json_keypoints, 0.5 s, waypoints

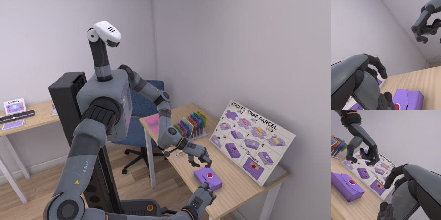R 450 -299 113, 48 47 -74, 52 53 67, 17, tips 17 23 107, 26 70 109, 6 44 75, -13 41 67. L 470 -136 123, 40 -17 -90, -81 41 -43, 18, tips 18 -23 108, 26 -70 109, 6 -44 75, -13 -40 67. Base. Camera 300 -827 852, 0 86 -50, 100 -3 -5
{"right": {"points": [392.6, -354.7, 201.6, 440.7, -308.7, 100.0, 460.2, -289.1, 125.0], "thumb": [17.1, 23.2, 107.4], "index": [26.1, 69.9, 108.7], "middle": [5.6, 43.8, 75.0], "ring": [-13.1, 40.5, 66.9]}, "left": {"points": [422.5, -116.4, 231.3, 454.9, -128.7, 114.8, 485.2, -143.9, 130.9], "thumb": [17.7, -22.8, 107.8], "index": [26.1, -70.0, 108.8], "middle": [5.6, -43.8, 75.0], "ring": [-13.1, -40.4, 66.7]}, "base": [0.0, 0.0, 0.000]}

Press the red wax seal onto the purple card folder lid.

{"right": {"points": [392.8, -354.8, 201.4, 441.0, -308.8, 99.8, 460.4, -289.2, 124.8], "thumb": [17.2, 23.2, 107.2], "index": [26.2, 70.0, 108.7], "middle": [5.6, 43.8, 75.1], "ring": [-13.2, 40.6, 67.1]}, "left": {"points": [391.6, -124.7, 248.0, 434.1, -134.9, 134.6, 465.4, -143.4, 153.3], "thumb": [17.0, -23.0, 108.1], "index": [26.0, -70.1, 108.7], "middle": [5.6, -43.8, 75.1], "ring": [-13.1, -40.4, 66.8]}, "base": [0.1, 0.0, 0.000]}
